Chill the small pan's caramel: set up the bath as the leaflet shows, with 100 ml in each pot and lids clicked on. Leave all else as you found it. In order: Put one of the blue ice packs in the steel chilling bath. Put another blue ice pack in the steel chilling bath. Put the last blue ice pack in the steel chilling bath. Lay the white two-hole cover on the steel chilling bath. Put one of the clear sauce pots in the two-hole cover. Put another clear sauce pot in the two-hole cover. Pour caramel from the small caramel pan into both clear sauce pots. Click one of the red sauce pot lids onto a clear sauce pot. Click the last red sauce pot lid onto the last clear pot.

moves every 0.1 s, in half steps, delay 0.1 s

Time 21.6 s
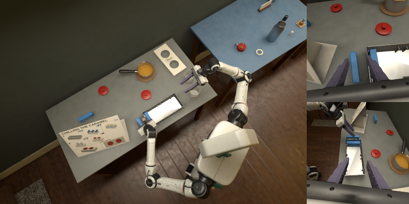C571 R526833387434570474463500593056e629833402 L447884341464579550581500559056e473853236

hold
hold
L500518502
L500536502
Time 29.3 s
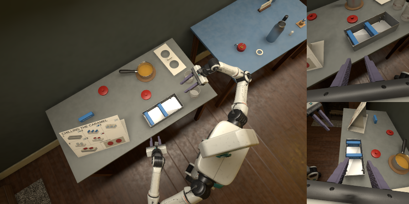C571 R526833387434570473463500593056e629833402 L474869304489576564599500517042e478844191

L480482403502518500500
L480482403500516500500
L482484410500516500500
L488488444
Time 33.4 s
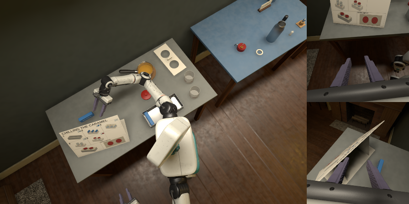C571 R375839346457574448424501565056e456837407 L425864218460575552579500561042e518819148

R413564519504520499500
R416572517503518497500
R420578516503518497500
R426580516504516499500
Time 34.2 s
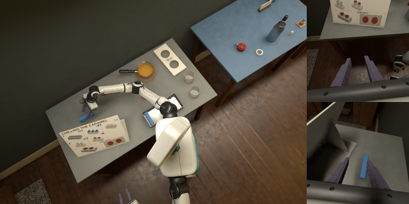C571 R341869352449578463442501582056e444844393 L425864218460575552579500561042e518819148

R439582513504514499500
R463552509
hold
R500502503
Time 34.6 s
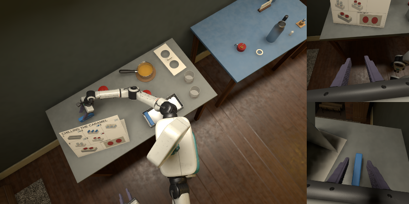C571 R330885355447579468449500586056e439846385 L424864218460575552579500561042e518819148

hold
hold
hold
R500518503
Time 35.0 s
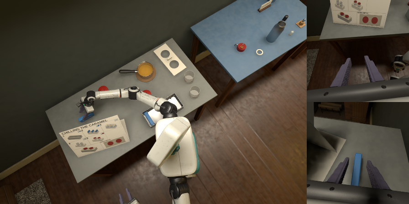C571 R330885355447579469449500586056e439846385 L425864218460575552579500561042e518819148

R500536503
R501544502
R501538502500500500460
R501526502
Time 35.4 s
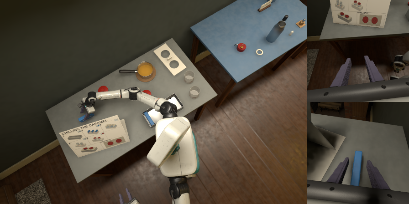C571 R330891355447579469449500586056e440848384 L425864218460575552579500561042e518819148

R500516500
hold
hold
hold
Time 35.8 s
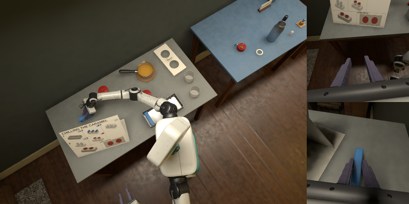C571 R330895356447579469449500586027e440850384 L425864218460575552579500561042e518819148

hold
R506462498
R513424494e501482514
R528408487498502501500e510486525
R549422478
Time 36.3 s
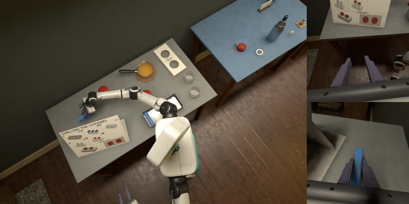C571 R331887355447579469450500586027e440848386 L424864218460575552579500561042e518819148

R561428477500502500500
R565428473
R567428472
R569430470499502498500
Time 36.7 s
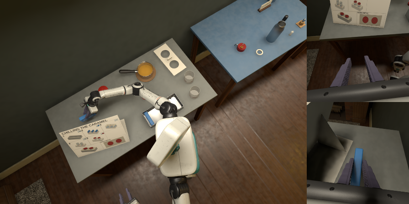C571 R343871350446579470451499587027e445846394 L425864218460575552579500561042e518819148

R567428472
R563432473
R539458481
R513484494
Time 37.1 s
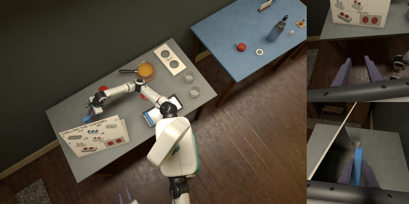C571 R358856344446579471452500588027e448842398 L425864218460575552579500561042e518819148

R500498500498500501500
hold
hold
hold
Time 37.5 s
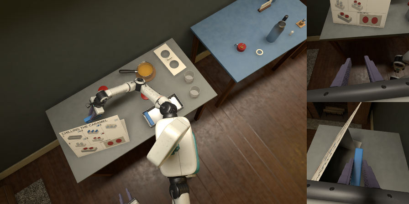C571 R359855343446579470452500588027e449842399 L425864218460575552579500561042e518819148

hold
B499500498
B498500494
B497500487
B495500479
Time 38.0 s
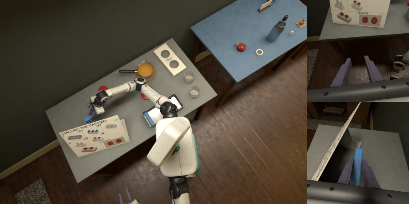C571 R360855345446579471453500588027e450841400 L424864219460575553580500560042e517819148

R501498502 B493500472
B491500465
L500500503 B490501459
R501500501 B489501453
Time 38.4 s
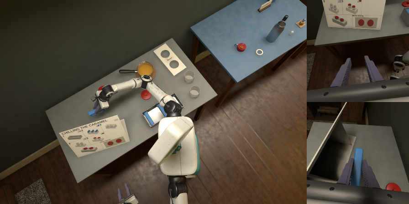C571 R368854358443579475460500592027e462841405 L422864227465575556584500554042e509819148

B487501447
B486500442
R502498501 B484501437
B483501432
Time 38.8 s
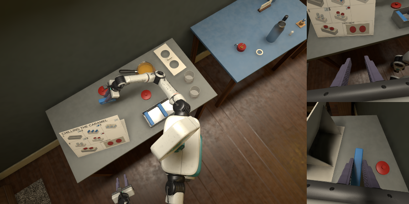C571 R387855381440579485475500597027e487841413 L419864244474575560592500540042e492819152

B483501428
R502498501 L500498500 B482501425
B481501422
B480502419
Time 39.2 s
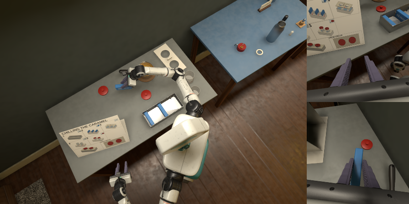C571 R418855407438579498497500600027e523841417 L420864266488575565598500519042e471819161

B480502418
L500500500 B480502417
B480501416
R500500500500502498500 B479501416
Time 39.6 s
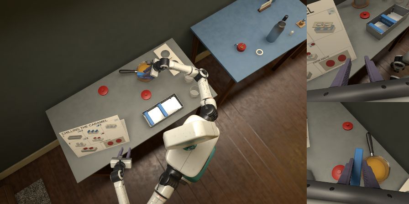C571 R460854428439578513521500598027e564841412 L427864291504575566600500494042e450820177

B480501418
R500498498500500500500 B480502419
B481502421
B481502423
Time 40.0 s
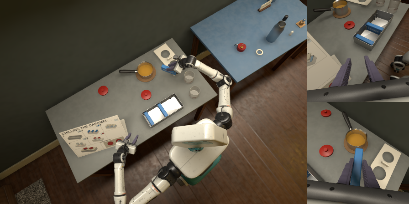C571 R506855439445579528546500589027e603841396 L440864314520575562595500469042e434820198

B482501427
B483501430
B484501434
B485501439
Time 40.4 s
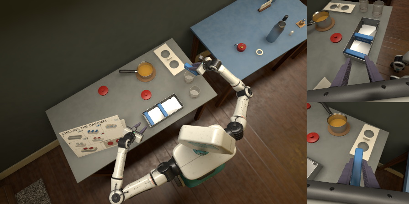C571 R549855438453579540564500577027e633841375 L456864331534575556586500449042e424820219

L499500498 B487500445
R497498499 B488500450
B489501456
B491501463
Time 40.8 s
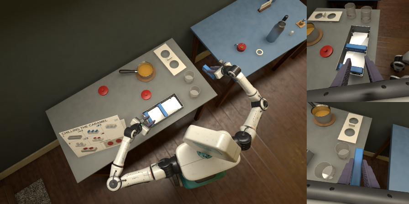C571 R581855430460579547577500564027e653841354 L471864341543575550576500435042e420819236

B493500469
B494500476
L500500500 B495500483
R496498500 L496500498 B497500490
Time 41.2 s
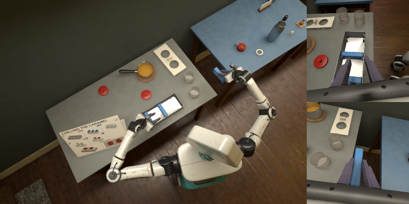C571 R598855424465579551583500556027e662841341 L480864346548575545569500428042e419819246

hold
hold
L500500500
hold
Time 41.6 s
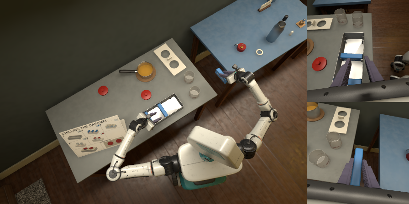C571 R600854423466579551584500555027e663841339 L481864347549575544568500426042e419819248

hold
hold
R459500482502500499500
R418502464502500496500
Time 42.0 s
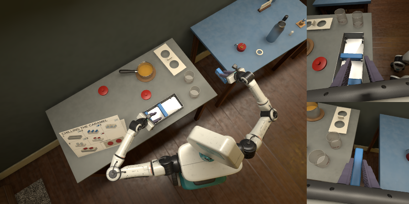C571 R600854422466579552584500555027e663841339 L481864346548575544568500426042e419819248

R398502455503502493500
R399502457504500495500
R402506458503500498500
R403510457502500496500
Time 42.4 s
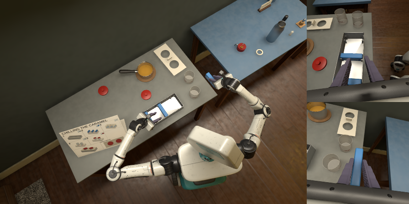C571 R578855413470579554584495554027e654843345 L481864346548575544568500426042e419819248

R403510457502500496500
R403512457502500496500
R404516458502500496500
R404518458502500496500
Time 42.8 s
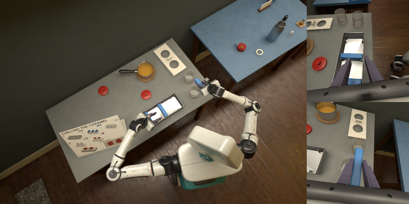C571 R557858404473579555584491553027e640844351 L481864346548575544568500426042e419819248

R403522457502500496500e422490521
R406524457504500495500e430472521
R407526459e429468516
R407528459503498498500e424466512
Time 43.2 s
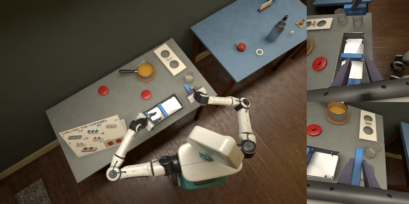C571 R536863394477578558584486553027e623842356 L481864346548575544568500426042e419819248

R410530459502500496500e420474506
R416532460502500496500e419470501
R437540470e440484497
R462544482502500499500e467508493
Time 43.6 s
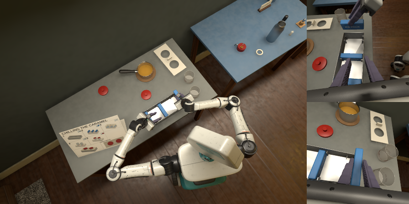C571 R517870386479578559584483552027e605835358 L481864346548575544568500426042e419819248

R483530492
hold
hold
hold
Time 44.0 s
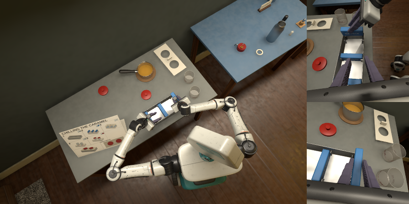C571 R514876384479578560584483552027e600836357 L481864346548575544568500426042e419819248

R503518501
R503538501
R500540500
R500532500
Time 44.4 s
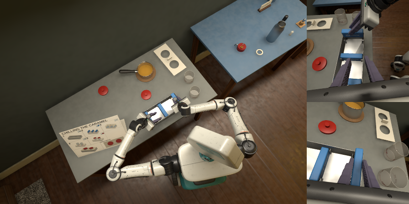C571 R514881385479578560584483552027e601839357 L481864346549575544568500426042e419819248

R499522498
R499512498
R495506496
R495504496498500501500
